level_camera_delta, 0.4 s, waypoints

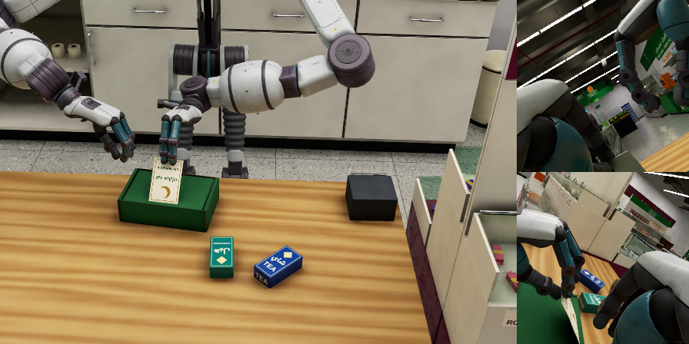R -324 965 1446, 33 93 -14, 80 -35 -48, 20, tips 21 38 153, 30 78 155, 6 78 154. L -208 995 1467, -12 65 -75, 8 76 65, 0, tips 22 -49 152, 29 -65 154, 6 -66 154. Base. Camera 1152, 1 58 82, 100 -2 0

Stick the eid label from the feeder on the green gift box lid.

R553521485t500500500i500500500m500500500 L502528518500500500500t500492497i500506498m500504498 B500500500
